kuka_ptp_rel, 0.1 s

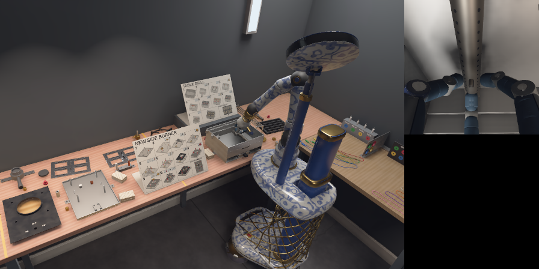R joints -131 -16 -110 142 -71 24 23, 427 74 66, 41 -1 -91, 47 86 21, 22, tips 0 -21 146, 19 11 146, -13 7 144. Torso joints 510. Base. Camera -838 1275 1202, 67 -48 -57, -54 -84 8

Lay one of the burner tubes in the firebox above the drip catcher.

PTP_REL {A1 -0.07, A2 -0.07, A3 -0.06, A4 -0.04, A5 -0.03, A6 0.06, A7 0.01}
GRIP(35.2)
SET_thumb({thumb_x 0.0, thumb_y -1.3, thumb_z 0.4})
SET_middle({middle_x -3.9, middle_y 1.7, middle_z 1.2})
